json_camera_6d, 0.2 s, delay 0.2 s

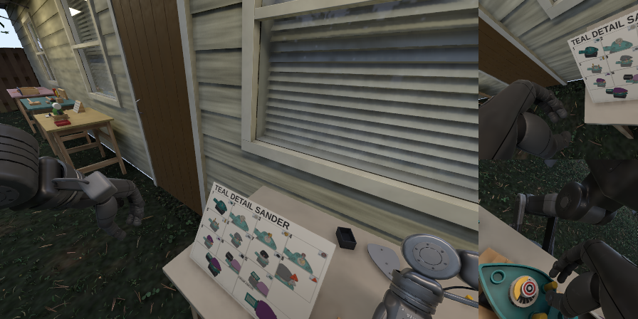R 271 380 332, -2 89 45, -64 33 -69, 17, tips 15 30 124, 24 63 126, 6 63 125, -10 41 58, -22 41 52. L -224 133 370, 0 88 47, -17 46 -87, 19, tips 15 -30 124, 24 -63 125, 7 -64 125, -10 -41 66, -21 -39 60. Base. Camera 613, 0 -89 -46
{"right": {"position": [0.271, 0.380, 0.332], "rotation": [0.765, 0.300, -0.570, -0.643, 0.332, -0.690], "gripper": 0.017, "thumb": [0.015, 0.030, 0.124], "index": [0.024, 0.063, 0.126], "middle": [0.006, 0.063, 0.125], "ring": [-0.010, 0.041, 0.058], "little": [-0.022, 0.041, 0.052]}, "left": {"position": [-0.224, 0.133, 0.370], "rotation": [0.986, 0.082, -0.149, -0.170, 0.460, -0.871], "gripper": 0.019, "thumb": [0.015, -0.030, 0.124], "index": [0.024, -0.063, 0.125], "middle": [0.007, -0.064, 0.125], "ring": [-0.010, -0.041, 0.066], "little": [-0.021, -0.039, 0.060]}, "base": [0.000, 0.000, 0.000]}

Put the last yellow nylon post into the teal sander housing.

{"right": {"position": [0.270, 0.357, 0.320], "rotation": [0.765, 0.299, -0.571, -0.644, 0.333, -0.689], "gripper": 0.025, "thumb": [0.015, 0.027, 0.124], "index": [0.024, 0.067, 0.126], "middle": [0.006, 0.067, 0.125], "ring": [-0.010, 0.040, 0.064], "little": [-0.021, 0.039, 0.058]}, "left": {"position": [-0.224, 0.133, 0.370], "rotation": [0.985, 0.082, -0.149, -0.170, 0.460, -0.871], "gripper": 0.019, "thumb": [0.015, -0.029, 0.124], "index": [0.024, -0.064, 0.126], "middle": [0.007, -0.064, 0.125], "ring": [-0.010, -0.041, 0.066], "little": [-0.021, -0.039, 0.059]}, "base": [0.000, 0.000, 0.000]}
